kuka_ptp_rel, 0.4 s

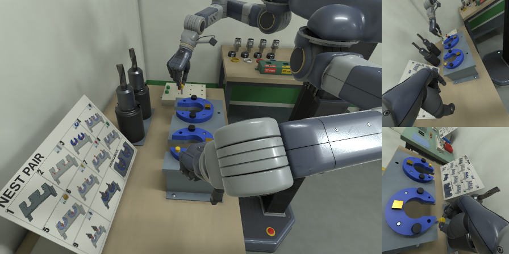R joints 45 88 -94 108 85 -50 4, 441 -55 225, 0 0 -100, 50 87 0, 3, tips 15 34 124, 16 59 125, 7 45 63, -10 42 56, -22 42 51. L joints 96 95 -87 76 131 -93 -88, 344 478 291, 0 0 -100, -34 94 0, 34, tips 15 -13 124, 15 -80 125, 6 -44 74, -10 -40 66, -21 -39 59. Torso joints 617. Base. Camera 379 738 656, 1 -77 -64, -100 -5 3

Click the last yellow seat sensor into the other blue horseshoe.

R: PTP_REL {A1 -16.20, A2 0.55, A3 -1.14, A4 -2.81, A5 -10.03, A6 -0.60, A7 17.58}
R: GRIP(0.0)
L: PTP_REL {A1 0.08, A2 -0.19, A3 -0.15, A4 0.18, A5 -0.16, A6 0.22, A7 -0.07}
L: GRIP(33.5)
SET_torso({t1 2.2})
